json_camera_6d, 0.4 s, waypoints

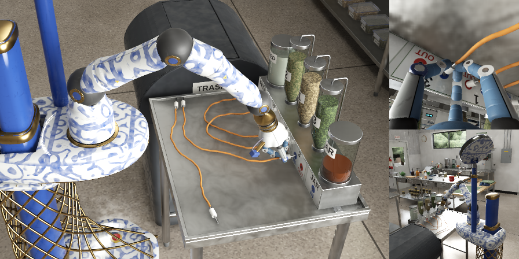R 279 84 1732, 37 64 67, -26 -62 74, 7, tips 0 -14 146, 7 7 143, -3 10 143. Base. Camera 1205, 2 -77 -63
{"arm": {"position": [0.279, 0.084, 1.732], "rotation": [-0.891, 0.450, 0.068, -0.258, -0.622, 0.739], "gripper": 0.007, "thumb": [0.000, -0.014, 0.146], "index": [0.007, 0.007, 0.143], "middle": [-0.003, 0.010, 0.143]}, "base": [0.000, 0.000, 0.000]}

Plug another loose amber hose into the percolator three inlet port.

{"arm": {"position": [0.306, 0.079, 1.736], "rotation": [-0.888, 0.454, 0.071, -0.259, -0.622, 0.739], "gripper": 0.036, "thumb": [0.000, 0.021, 0.120], "index": [-0.026, -0.015, 0.108], "middle": [0.027, -0.016, 0.107]}, "base": [-0.001, 0.000, -0.001]}
